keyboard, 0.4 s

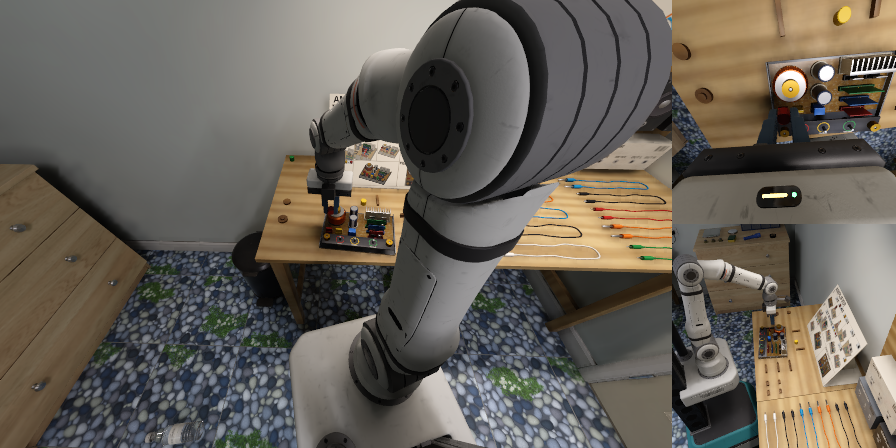R -15 463 444, 0 100 0, 99 0 -11, 18. Base. Head -14 50. Camera 552, 0 77 64, 100 0 0

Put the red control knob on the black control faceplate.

> d23 f18 s56 x8
